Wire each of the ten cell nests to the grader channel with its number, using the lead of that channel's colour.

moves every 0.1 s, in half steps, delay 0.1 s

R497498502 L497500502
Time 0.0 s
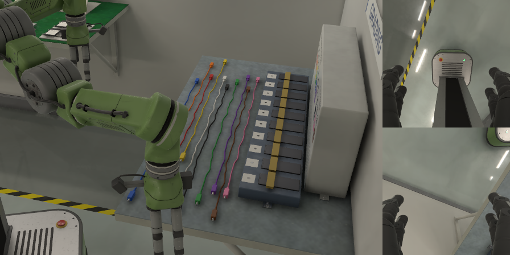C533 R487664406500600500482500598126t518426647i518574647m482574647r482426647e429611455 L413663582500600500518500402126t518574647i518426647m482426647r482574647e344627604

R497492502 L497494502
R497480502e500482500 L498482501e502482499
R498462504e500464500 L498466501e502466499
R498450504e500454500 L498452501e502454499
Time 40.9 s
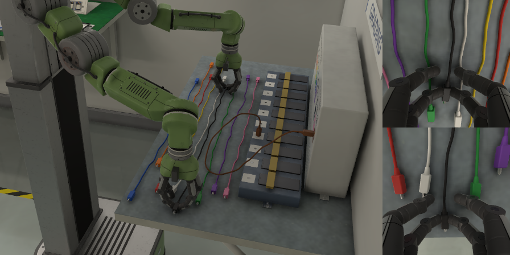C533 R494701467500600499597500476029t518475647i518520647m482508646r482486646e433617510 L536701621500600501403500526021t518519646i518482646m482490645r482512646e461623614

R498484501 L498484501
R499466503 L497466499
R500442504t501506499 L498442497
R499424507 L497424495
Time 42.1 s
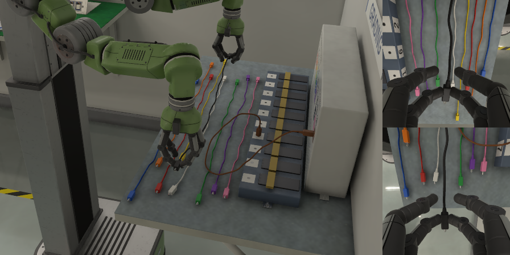C533 R495668470500600499597500476023t519480646i518520647m482508646r482486646e430611512 L536668619500600501403500526023t518519646i518481646m482490645r482512646e459613614

L497500499
hold
hold
L498498501
B503500500
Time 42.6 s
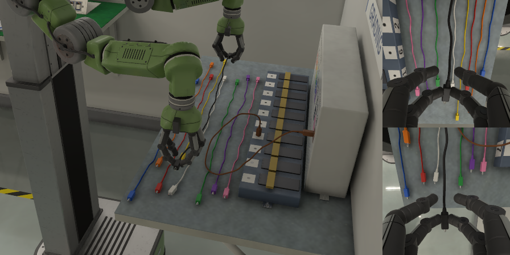C533 R495668470500600499597500476023t519480646i518520647m482508646r482486646e431610512 L536668618500600501403500526023t518519646i518481646m482490645r482512646e459613614

B512500500
B525500500
B537500500
B542499500
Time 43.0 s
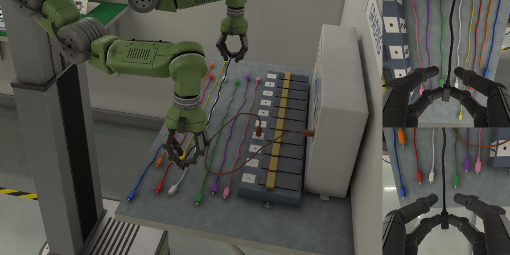C533 R500667468501600499597499476023t519480646i518520647m482508646r482486646e436610511 L541667617501600501403501526023t518519646i518481646m482490645r482512646e464613613

B541499499
B533499499
B520500500
hold
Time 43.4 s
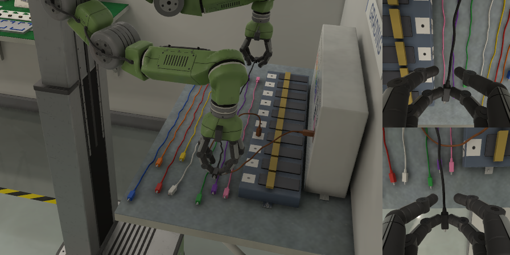C533 R519669463499600500597501475023t519480646i518520647m482508646r482486646e452610506 L560669612499600501403499526023t518519646i518481646m482490645r482512646e480613608

hold
hold
hold
hold
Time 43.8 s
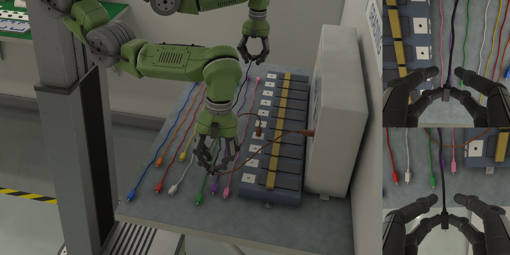C533 R515667464500600499597500475023t519480646i518520647m482508646r482486646e452610506 L556667613501600501403500526023t518519646i518481646m482490645r482512646e481613608

hold
hold
hold
hold
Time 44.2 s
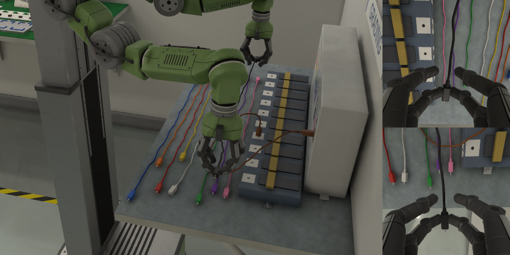C533 R519668463499600500597501475023t519480646i518520647m482508646r482486646e453610506 L559668612499600501403499526023t518519646i518481646m482490645r482512646e482613608

hold
hold
R502500499 L502500499
hold
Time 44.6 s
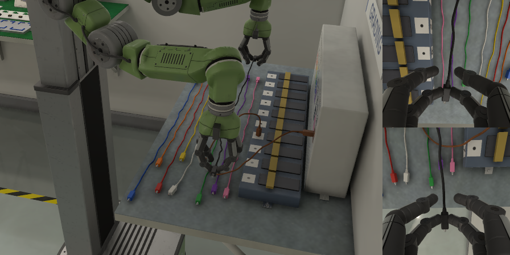C533 R517668464500600499597500475023t519480646i518520647m482508646r482486646e453610506 L558668613500600501403500526023t518519646i518481646m482490645r482512646e482613608

R505500504 L501500495
R506498510500496500500 L499500489500502500500
R513494515499490498500 L500498484494504497500
R526490517498486497500 L507500475487504494500
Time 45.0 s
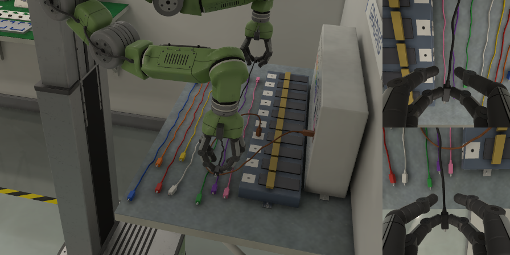C533 R519668465500600499597500477023t519480646i518520647m482508646r482486646e454610506 L559668611500600501404500527023t518519646i518481646m482490645r482512646e482613608

R540486518497478495500 L517502470478502490500
R552482523497472495500 L527504466470500487500
R555478528499466494500 L531506469462496485500
R554476534498462492500 L528508473455490482500
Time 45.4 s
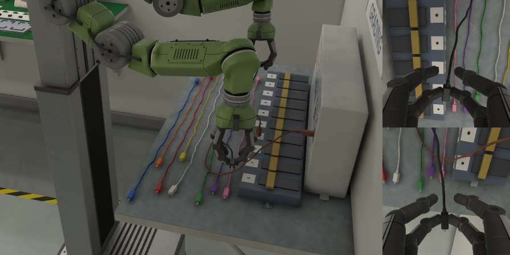C533 R529665470503600497600497495023t519480646i518520647m482508646r482486646e457610505 L563669603508598483404512526023t518519646i518481646m482490645r482512646e482614608

R548480544497460495500 L520508479454486480500
R541484555498458497500 L507506484454484480500
R537488564498456497500 L501504486454482480500
R534492568498456497500 L498506485456480479500
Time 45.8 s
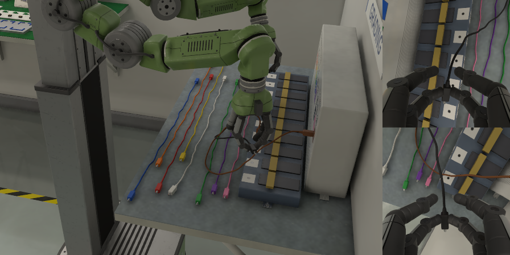C533 R539661480507600497596494526023t519480646i518520647m482508646r482486646e462610505 L568670598524585453406532509023t518519646i518481646m482490645r482512646e479617610

R535492570498456497500 L502506483457478481500
R537492569499456498500 L504506482458478483500
R539492568499456498500 L504506482459476484500
R539492568499456498500 L502508483459476484500
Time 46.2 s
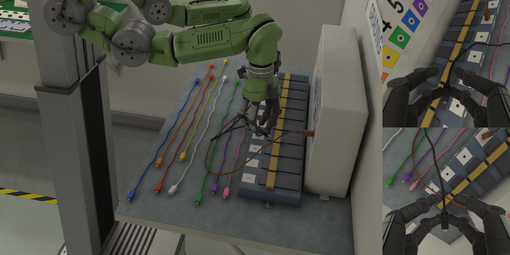C533 R547660495509600498583493556023t519480646i518520647m482508646r482486646e465610508 L570671594544562435412543482023t518519646i518481646m482490645r482512646e471621608

R537492569499456498500 L499508482460476486500
R534492568499458498500 L497506483463476487500
R536494563500460500500 L496506481464474489500
R536498555498462501500 L496506481465476490500
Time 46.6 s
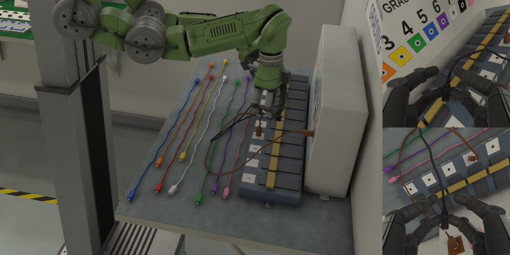C533 R556658510510599500561494579023t519480646i518520647m482508646r482486646e472609511 L571672590561538430422542454023t518519646i518481646m482490645r482512646e465625606

R536504546499464503500 L494506481467478491500
R536508539499468507500 L495506482468478493500
R537510532500472509500 L492506482469478494500
R534512524499476510500 L492506482472480495500
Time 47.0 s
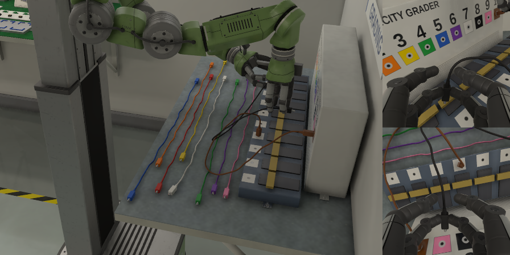C533 R564660520505600501539497592023t519480646i518520647m482508646r482486646e482607514 L570673586574517435434532432023t518519646i518481646m482490645r482512646e459627604

R527512519499480510500 L490506483475482496500
R521508516499486507500 L490504483476484498500
R513504511500492504500 L492504482478484501500
R507500505 L492504482479486503500
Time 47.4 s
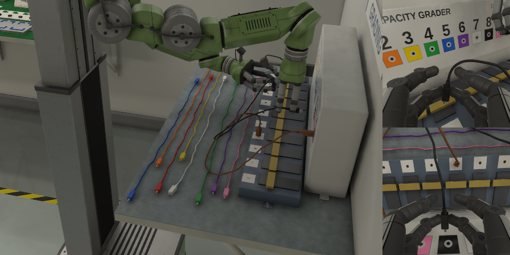C533 R570662524498600500526500597023t519480646i518520647m482508646r482486646e493603516 L569674583583504444444519419023t518519646i518481646m482490645r482512646e455629604

R501500502 L493504479480488505500
L496502477482490505500
R497498499500500500500 L498504471483492507500
L499506470483494507500
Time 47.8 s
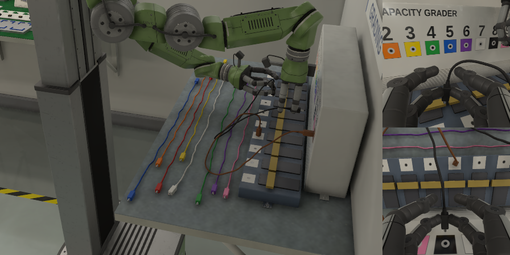C533 R570663524498600500525500597023t519480646i518520647m482508646r482486646e495603517 L569675578587500451451505413023t518519646i518481646m482490645r482512646e452630606

L498508469484496509500
L498508469488500511500
L486508476492502509500
L471504485494500506500
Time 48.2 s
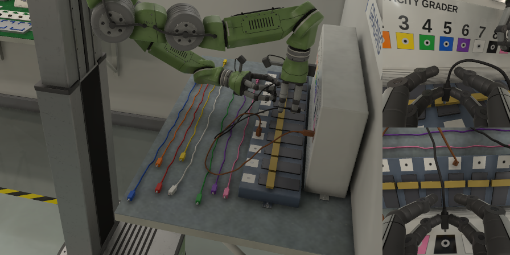C533 R570662524497600500525500597023t519480646i518520647m482508646r482486646e495602517 L569677572588502453453493412023t518519646i518481646m482490645r482512646e452630609

L459504493498500504500
L462500501
L471498502
L487498501
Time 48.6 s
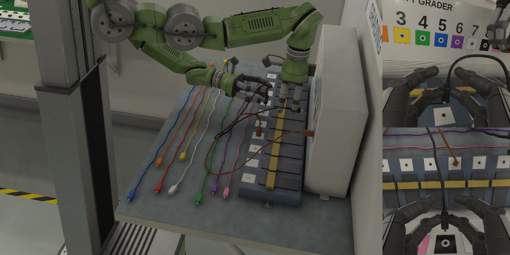C533 R570662524497600500525500597023t519480646i518520647m482508646r482486646e495602517 L562678571588503453453490412023t518519646i518481646m482490645r482512646e447629611

hold
hold
hold
hold
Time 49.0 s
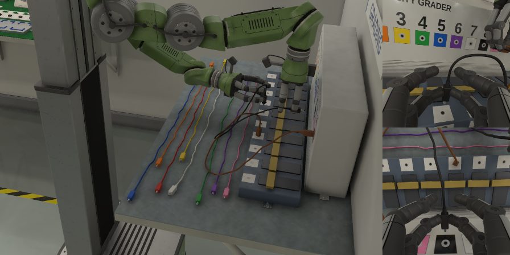C533 R570663524497600500525500597023t519480646i518520647m482508646r482486646e495602517 L561678571588503453453490412023t518519646i518481646m482490645r482512646e445629612

hold
L498508501499502498500
L498520501497502495500
L498524501495500496500
L500522500496500498500
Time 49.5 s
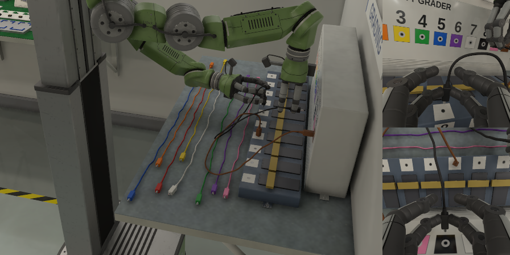C533 R570662524497600500525500597023t519480646i518520647m482508646r482486646e495602517 L561680571588501452452490413023t518519646i518481646m482490645r482512646e447630611

L499520498499500498500
L497516499
L496514500
L497510502
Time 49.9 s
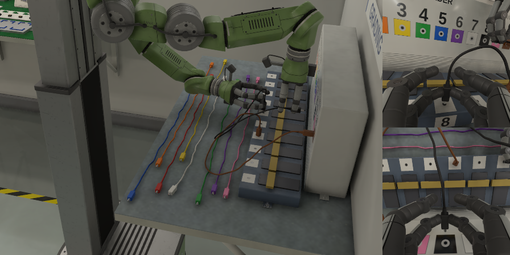C533 R570662524497600500525500597023t519480646i518520647m482508646r482486646e495602517 L561685571588499452452489413023t518519646i518481646m482490645r482512646e450632610

L497512502501500502500
L496516500502500503500
L494520501
R500500500 L494520501502500503500
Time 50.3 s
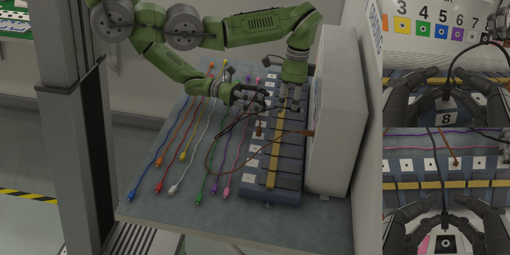C533 R570662524498600500525500597023t519480646i518520647m482508646r482486646e495602517 L561686571588499452452489413023t518519646i518481646m482490645r482512646e452633610

L495520503
hold
L496518500
L497516499
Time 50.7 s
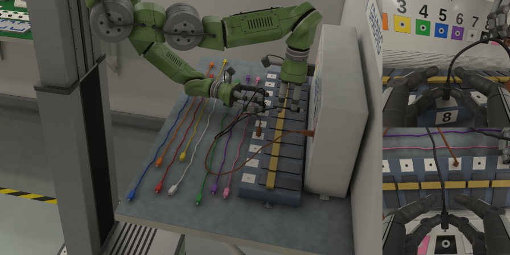C533 R570662524498600500525500597023t519480646i518520647m482508646r482486646e495602517 L561687571588499452452490413023t518519646i518481646m482490645r482512646e453633610

L497510499501500502500
L497502499500500500500
L497496499
hold
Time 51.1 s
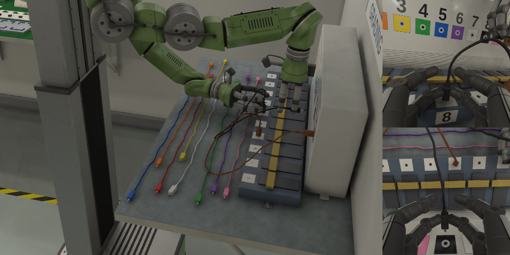C533 R570663524497600500525500597023t519480646i518520647m482508646r482486646e495602517 L561687571588499452452490413023t518519646i518481646m482490645r482512646e452633610

hold
hold
hold
hold
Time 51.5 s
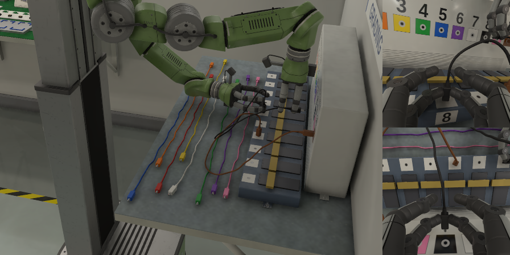C533 R570662524497600500525500597023t519480646i518520647m482508646r482486646e495602517 L561687571588499452452489413023t518519646i518481646m482490645r482512646e452633610

L497486499503500501500
L499476498504500502500
L499474498503500501500
L497482499
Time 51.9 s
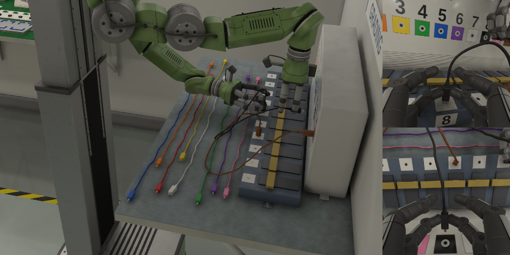C533 R571663524497600500525500597023t519480646i518520647m482508646r482486646e495602517 L562684571588501452452490413023t518519646i518481646m482490645r482512646e450632611

L506496494
L517502490
L516506500
L508506514
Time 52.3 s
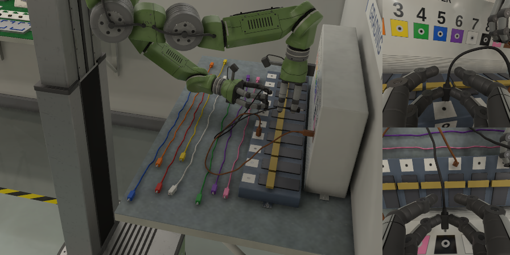C533 R570662524497600500525500597023t519480646i518520647m482508646r482486646e495602517 L563684570588501452452491413023t518519646i518481646m482490645r482512646e451632611

L495504519
L485500518
L479498512
L477498504
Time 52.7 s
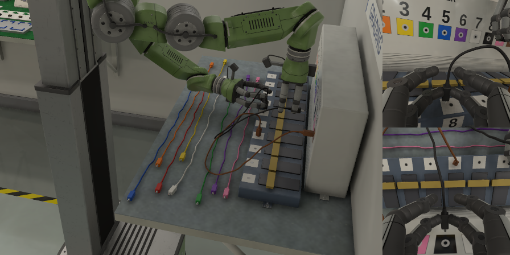C533 R570663524497600500525500597023t519480646i518520647m482508646r482486646e495602517 L562685574588501452452491413023t518519646i518481646m482490645r482512646e451632609

L479498496
L481500490
L488498484
Re500498500 L495500480e498508513
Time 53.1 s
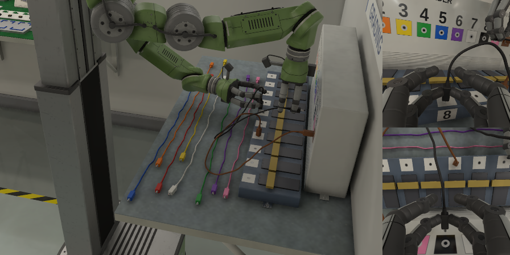C533 R570663524497600500525500597023t519480646i518520647m482508646r482486646e495602517 L558684572588501452452491413023t518519646i518481646m482490645r482512646e447631610

L502502478
L508498482
L514496488
L518498495
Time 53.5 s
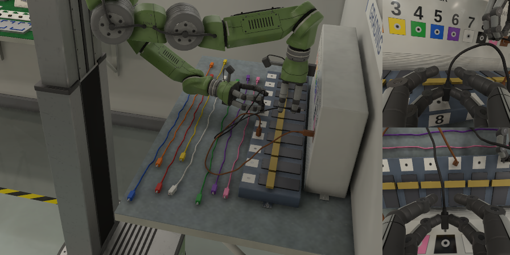C533 R570662524497600500525500597023t519480646i518520647m482508646r482486646e495602517 L560684568588501452452491413023t518519646i518481646m482490645r482512646e448633612

L517498502
L515498510
L502498512
L488498511
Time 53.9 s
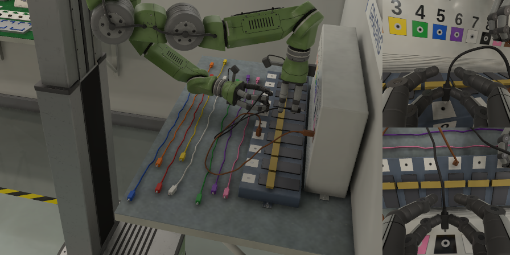C533 R570663524497600500525500597023t519480646i518520647m482508646r482486646e495602517 L564684569588501452452491413023t518519646i518481646m482490645r482512646e451634611

L483500507
L489498504
L492500502
L497504502
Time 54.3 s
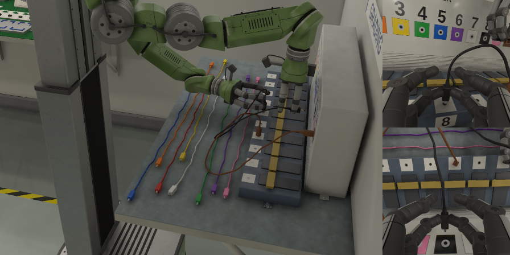C533 R570662524497600500525500597023t519480646i518520647m482508646r482486646e495602517 L561684571588501452452491413023t518519646i518481646m482490645r482512646e449633611

L498506501
L497506499
L497504499
hold
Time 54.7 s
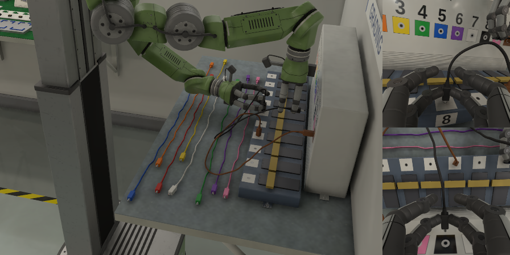C533 R570663524497600500525500597023t519480646i518520647m482508646r482486646e495602517 L561685571588501452452491413023t518519646i518481646m482490645r482512646e449634611

hold
hold
hold
hold
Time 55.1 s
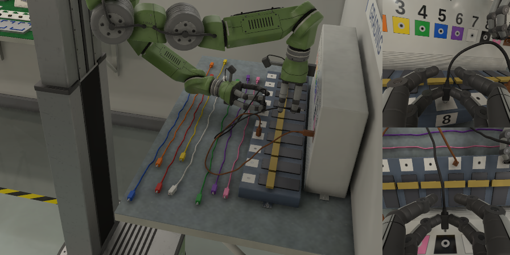C533 R570662524497600500525500597023t519480646i518520647m482508646r482486646e495602517 L561685571588501452452491413023t518519646i518481646m482490645r482512646e449634611

hold
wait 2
L497510499504500502500
L497516499507500505500
L496520500507500505500
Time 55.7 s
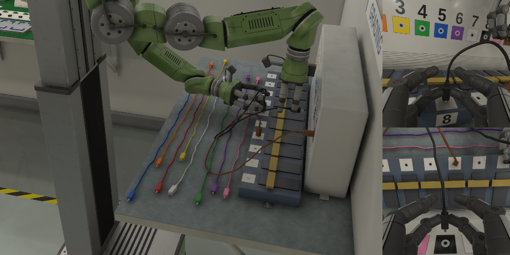C533 R570662524497600500525500597023t519480646i518520647m482508646r482486646e495602517 L561686571588502452452491413023t518519646i518481646m482490645r482512646e449634611

L494520501
L494518501
L494514501
L496514500
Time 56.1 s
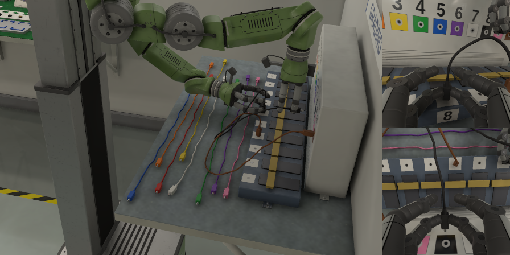C533 R570662524497600500525500597023t519480646i518520647m482508646r482486646e495602517 L561687571588504452452494412023t518519646i518481646m482490645r482512646e450634611

L496512500
L496504500499500503500
L496498500500500500500
L496496500
